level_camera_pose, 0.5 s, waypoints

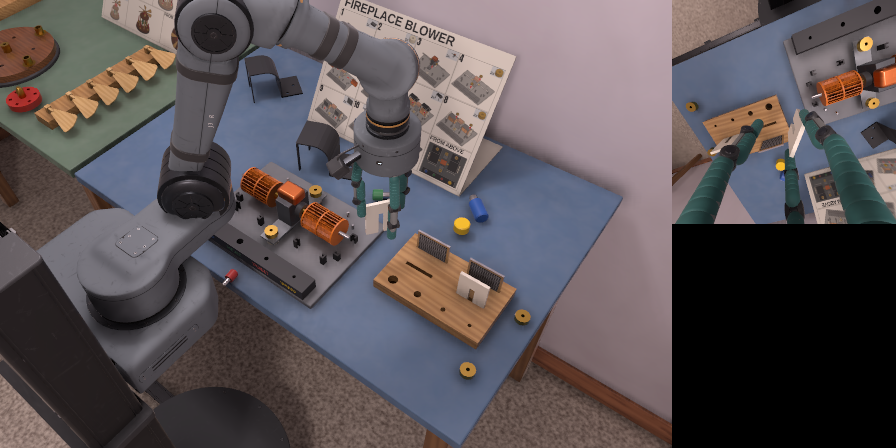R 56 776 681, 1 100 0, -96 0 28, 65. Base. Camera 940, -3 76 65, 100 3 0
R514694420501600500404500528065 B500500500

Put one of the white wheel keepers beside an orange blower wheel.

R501696428500600500407499464054
